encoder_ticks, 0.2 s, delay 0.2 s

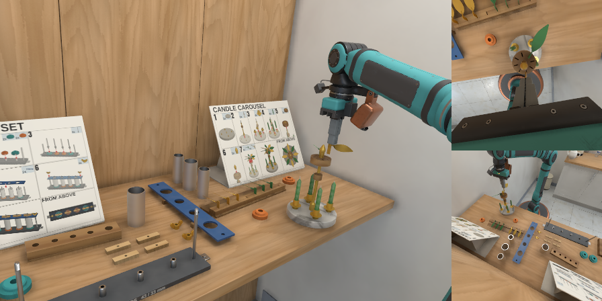R joints 34 -16 96 0 99 154, 408 -233 257, 0 0 -100, -13 -99 0, 1. Camera 56 700 517, 59 -74 -32, -77 -64 8
2433,1870,3140,2048,3180,3795,1

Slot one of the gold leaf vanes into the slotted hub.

2432,1867,3157,2047,3166,3793,0
